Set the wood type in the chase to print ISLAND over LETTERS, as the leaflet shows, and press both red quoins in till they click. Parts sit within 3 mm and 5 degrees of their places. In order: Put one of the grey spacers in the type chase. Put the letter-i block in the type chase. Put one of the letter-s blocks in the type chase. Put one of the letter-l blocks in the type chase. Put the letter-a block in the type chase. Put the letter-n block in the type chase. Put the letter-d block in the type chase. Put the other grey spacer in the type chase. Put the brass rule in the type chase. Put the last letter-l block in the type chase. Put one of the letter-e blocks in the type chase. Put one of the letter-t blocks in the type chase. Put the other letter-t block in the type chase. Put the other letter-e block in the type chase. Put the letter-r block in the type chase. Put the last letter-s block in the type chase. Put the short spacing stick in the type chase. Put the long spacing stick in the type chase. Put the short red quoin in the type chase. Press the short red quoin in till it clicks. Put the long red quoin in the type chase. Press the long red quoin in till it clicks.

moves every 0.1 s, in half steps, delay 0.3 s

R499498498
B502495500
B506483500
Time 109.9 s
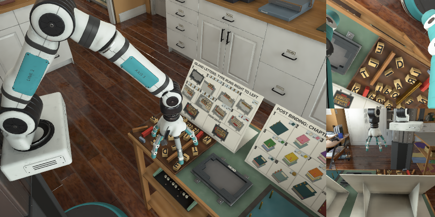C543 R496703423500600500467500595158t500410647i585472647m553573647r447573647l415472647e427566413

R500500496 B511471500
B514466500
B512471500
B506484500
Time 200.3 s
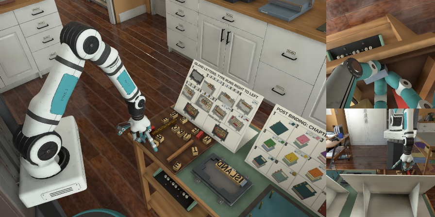C543 R458754476500600500551500586011t500486648i607465634m508512646r493510646l393466634e429599442

R517468488500492500500
R534480478500486500500
R554486469500476500500m498497498
R575488457500466500500
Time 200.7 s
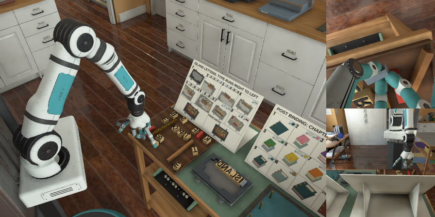C543 R458746476500600500550500587010t500488647i601467638m508512647r493511646l399467638e426595438

R594488447500458500500
R604490440500454500500r500495498
R608492438499452498500i499500500m498496498
R609494440499452498500l501500501
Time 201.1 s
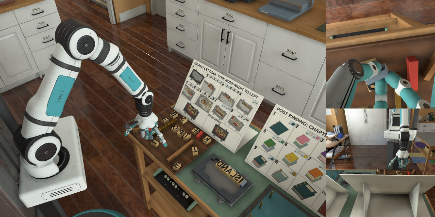C543 R470743470500600500534500594010t500488648i601467639m508512647r493511647l399467638e430594433

R609494440499452498500i499500501
R608496438499452498500
R608498438499452498500
R609500440499452498500
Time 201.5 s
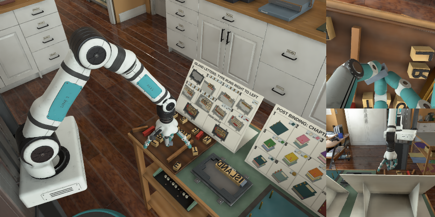C543 R491742458499600501503499600010t500488648i600468639m508512647r493510647l399467638e441598425

R609502440499452498500
R598504445499456498500
R582506454501464497500
R561508466501472497500
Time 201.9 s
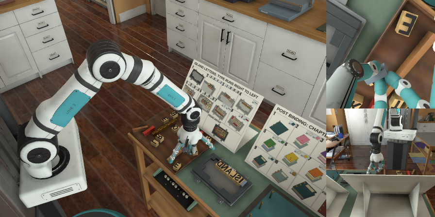C543 R515741445499600500467500595010t500487648i600468639m508512647r493510647l400468639e452605419

R541510475499480498500
R522508486499490498500
R508504494
R499500498
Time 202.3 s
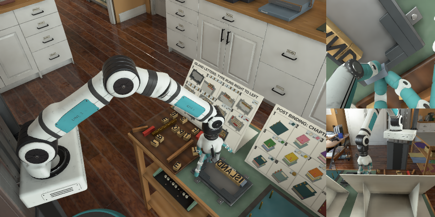C543 R536743434500600500439499579010t500487648i600468640m508512647r493510647l400468639e461615414

Ri501500499m499496498r500496499l499500499
hold
hold
R497512499500498500500
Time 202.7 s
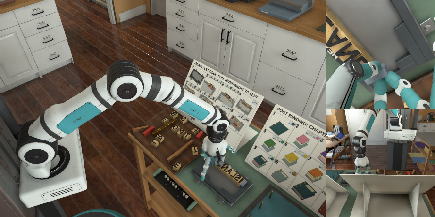C543 R540745432500600500435500576010t500487648i600468640m508512647r493510647l400468639e462618413

R497526499500496500500
R497530499
R499524498
R501516497
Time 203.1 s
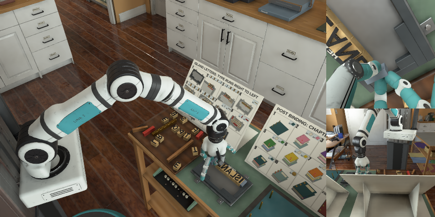C543 R540745432500600500435500576010t500487648i601468639m508512647r493510647l399467638e463618413

R502508495
hold
hold
hold
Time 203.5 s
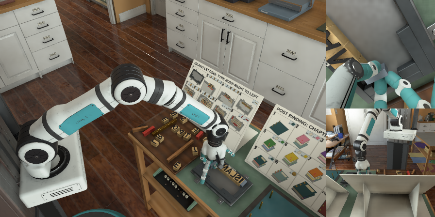C543 R540751432500600500434500575010t500487648i601468639m508512647r493510647l399467638e465622413

Rt500502499m499498499r500498499
Rt500501500m499500500r501500500
Rt500499500m500501500r499500500
Rm501501500r499501500
Rt500499500
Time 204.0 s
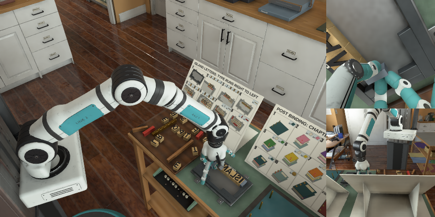C543 R540752432500600500434500575010t500487648i601468639m508512647r493511647l399467638e465622413

Rt500499500m501501500r499501500
Rt500495500i501500499m503504500r497504500l499500500
Rt500495499i506498496m503503500r497503500l494498496
Rt500497499i509497493l492497494
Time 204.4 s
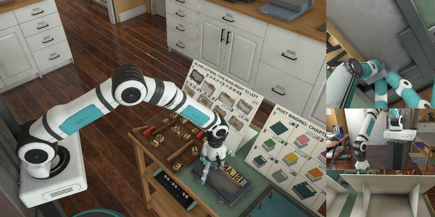C543 R540752431500600500434500575013t500486648i601468639m508513647r492512647l399467638e465622413

Ri509497493m500499500r499500500l492497493
R496498495504500505500i506498495l494498495
R490496487514502511500l496499496
R485494482518502516500i502499498
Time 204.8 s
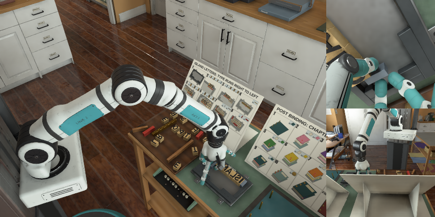C543 R540752431500600500434500575022t500481647i606466635m511516647r490515647l394466635e465622413

R481494487517502514500m502500500
R481496497515500513500
R479498507515500513500
R489500514513500509500
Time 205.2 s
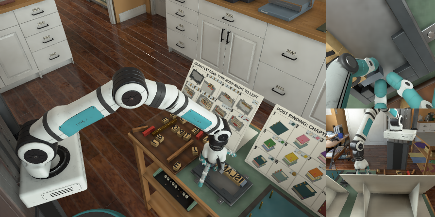C543 R538752430493599508435490575020t500481647i612464630m510514646r489515647l389464630e466623410

R502500514507500506500
R512500512503500503500
R517500512
R513498509
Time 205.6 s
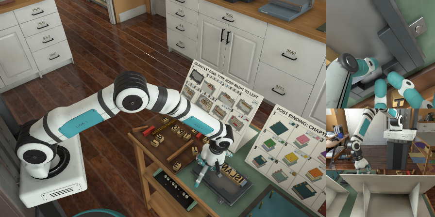C543 R534751431485597518436476573021t500481647i613463629m511515646r489515647l388464629e467624407

R507498506
R503498503
hold
hold
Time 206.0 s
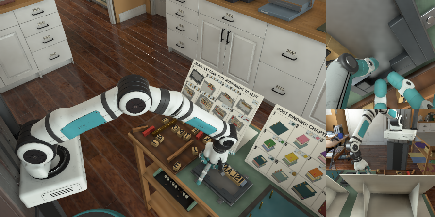C543 R537752434483597520437474573021t500481647i613463629m511515646r489515647l388464629e469628408

hold
R497492497t500502499r501498499
R494484496m499499500r501499499
R493470494t500501500
R491462495
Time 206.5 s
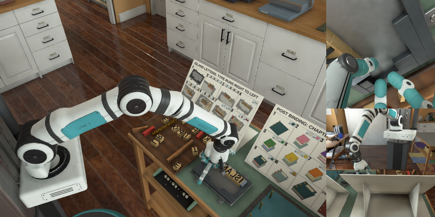C543 R538752435483597520437474573021t500481647i613463629m511515646r489515647l388464629e469628409

R487466506
R479476521497500499500
R465484540497500497500
R450488555494502496500
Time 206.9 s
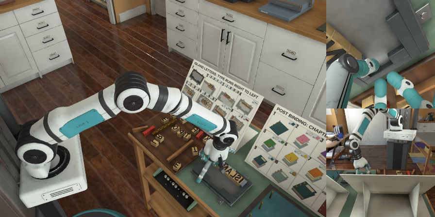C543 R537746434484597520437474573018t500483647i613463629m510514646r490514646l388464629e467624408

R434488573493502494500
R421490588492500493500
R416494595490502493500
R418496596490502493500
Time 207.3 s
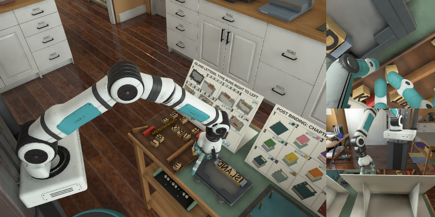C543 R531743440485597518437477574018t500483647i613463629m510514646r490514646l388464629e462617413

R417498594492502493500
R417500594492502493500
R417502594490500493500
R420504591492500493500
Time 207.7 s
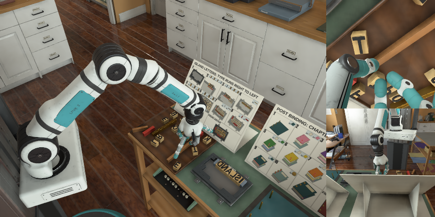C543 R513742463491599510437486576018t500483647i613463629m510514646r490514646l388464629e452608425

R430506578493502494500
R444508560496502495500
R460512542497500497500
R475512527
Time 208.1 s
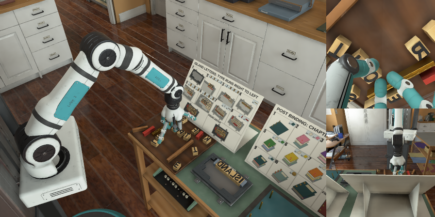C543 R495742484497600503437496577018t500483647i613463629m510514646r490514646l388464629e442606437

R488506512500500500500
hold
R499498498
R499498498
